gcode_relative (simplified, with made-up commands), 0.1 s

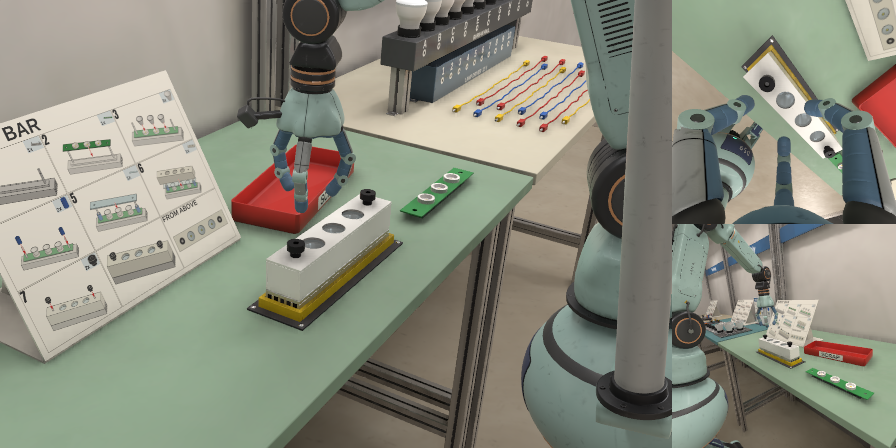R 386 115 173, 1 -1 -100, 35 -94 1, 61, tips 0 -46 147, 30 17 147, -30 17 147. Base. Camera -145 1024 647, 42 -79 -45, -87 -49 5

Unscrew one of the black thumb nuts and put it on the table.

G91 G1 X-0.3 Y5.7 Z-4.3 A0.1 B0.0 C-11.9 S46.2
M100 (thumb) 0.0 3.3 0.0
